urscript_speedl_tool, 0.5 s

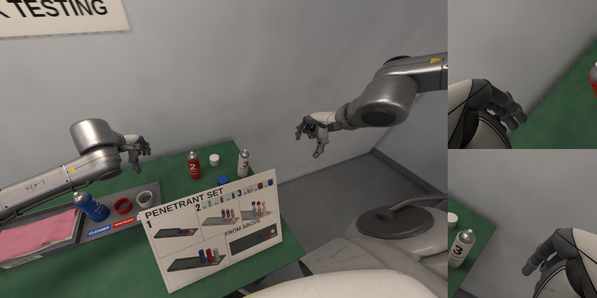R 271 363 393, 0 100 0, -26 0 97, 48, tips 11 7 134, 16 95 136, 7 47 80, -11 43 71. L -304 458 408, 0 100 -1, 8 -1 -100, 72, tips 11 -7 134, 25 -95 135, 7 -95 136, -11 -96 131. Base. Head -22 44. Camera 684, 0 70 72, 100 0 0

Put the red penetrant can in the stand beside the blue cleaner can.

speedl(in_tool([-0.001, 0.000, 0.001, 0.00, 0.00, 0.00]), a=5) # right
rq_move(138) # right
set_thumb([0.000, 0.000, 0.000]) # right
set_index([0.000, 0.000, 0.000]) # right
set_middle([0.000, 0.000, 0.000]) # right
set_ring([0.000, 0.000, 0.000]) # right
speedl(in_tool([0.237, -0.103, -0.009, 0.01, -0.01, 0.32]), a=5) # left
rq_move(78) # left
set_thumb([0.000, 0.000, 0.000]) # left
set_index([0.000, 0.000, 0.000]) # left
set_middle([0.000, 0.000, 0.000]) # left
set_ring([0.000, 0.000, 0.000]) # left
set_base([0.000, 0.000, 0.000])
set_head([0.00, 0.00])
